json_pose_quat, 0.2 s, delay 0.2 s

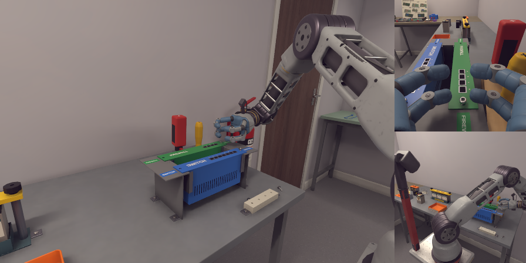R 841 -109 172, 1 98 -20, 100 -1 2, 23, tips 18 -20 131, 18 20 131, -18 20 130, -18 -19 131. Base. Camera 336 412 377, 74 -61 -27, -63 -78 3
{"arm": {"position": [0.841, -0.109, 0.172], "rotation": [0.440, -0.547, -0.550, -0.452], "gripper": 0.023, "thumb": [0.018, -0.020, 0.131], "index": [0.018, 0.020, 0.131], "middle": [-0.018, 0.020, 0.130], "ring": [-0.018, -0.019, 0.131]}, "base": [0.000, 0.000, 0.000]}

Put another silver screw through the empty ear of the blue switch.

{"arm": {"position": [0.804, -0.138, 0.207], "rotation": [0.435, -0.676, -0.495, -0.329], "gripper": 0.022, "index": [0.018, 0.019, 0.131], "ring": [-0.018, -0.020, 0.131]}}
